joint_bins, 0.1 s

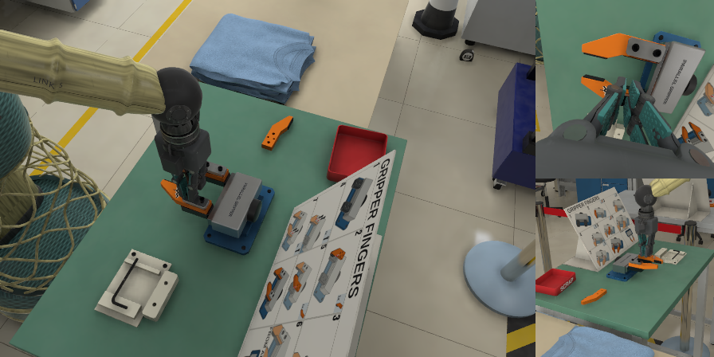R joints 142 8 34 94 -31 -61 133, 753 -9 101, 0 -1 -100, 100 -3 0, 8. Torso joints 455. Camera 1060 -401 787, -21 55 -81, 92 38 2

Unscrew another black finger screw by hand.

123 135 137 130 117 124 89 0 129
